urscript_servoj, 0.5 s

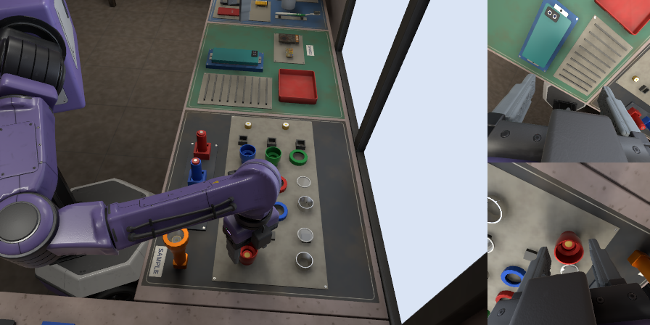R joints 147 109 33 101 38 112 -139, 382 -553 48, -1 0 -100, -98 -21 1, 58. L joints 137 -3 25 70 8 -83 50, 581 82 230, 0 0 -100, 0 -100 0, 94. Torso joints 681. Base. Camera 224 -873 722, 26 60 -75, 94 -35 4
servoj([2.5640, 1.8960, 0.5791, 1.7564, 0.6613, 1.9579, -2.4211]) # right
rq_move(98) # right
servoj([2.3876, -0.0494, 0.4450, 1.2149, 0.1346, -1.4508, 0.8806]) # left
rq_move(0) # left
set_torso([0.681])
set_base([0.000, 0.000, 0.0000])

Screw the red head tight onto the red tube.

servoj([2.5785, 1.9056, 0.5332, 1.7443, 0.6708, 1.9084, -2.4004]) # right
set_base([0.000, 0.000, 0.0003])
